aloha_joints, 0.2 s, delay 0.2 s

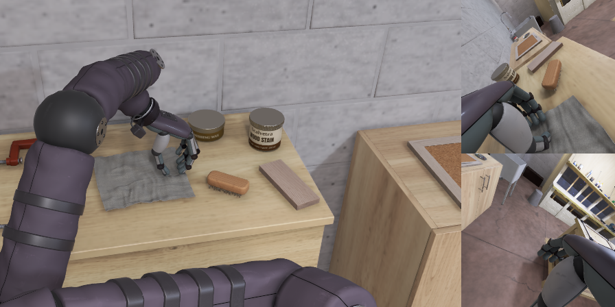R joints -86 41 -55 93 -7 44 42, 556 96 1063, 0 0 -100, 100 0 0, 114, tips 15 -24 137, 21 109 141, 4 109 141, -13 110 136, -28 111 118. L joints 51 17 -32 75 45 58 -80, 241 775 925, 0 0 -100, -94 -33 0, 19, tips 15 -25 139, 21 -58 140, 4 -59 140, -12 -61 136, -27 -64 121. Torso joints 428. Camera 338 -277 1725, 2 81 -58, 100 0 4
[0.888, 0.291, -0.557, 1.316, 0.779, 1.007, -1.390, 0.16, 0.015, -0.025, 0.139, 0.021, -0.058, 0.140, 0.004, -0.059, 0.140, -0.012, -0.061, 0.136, -0.027, -0.064, 0.121, -1.496, 0.721, -0.962, 1.614, -0.129, 0.761, 0.728, 1.00, 0.015, -0.024, 0.137, 0.021, 0.109, 0.141, 0.004, 0.109, 0.141, -0.013, 0.110, 0.136, -0.028, 0.111, 0.118, 0.428]

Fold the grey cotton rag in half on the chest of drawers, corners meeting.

[0.902, 0.308, -0.550, 1.325, 0.800, 0.992, -1.416, 0.20, 0.015, -0.022, 0.139, 0.021, -0.060, 0.141, 0.004, -0.060, 0.140, -0.012, -0.061, 0.136, -0.027, -0.064, 0.121, -1.496, 0.722, -0.961, 1.613, -0.129, 0.762, 0.728, 1.00, 0.015, -0.024, 0.137, 0.021, 0.109, 0.141, 0.004, 0.109, 0.141, -0.013, 0.110, 0.136, -0.028, 0.111, 0.118, 0.428]
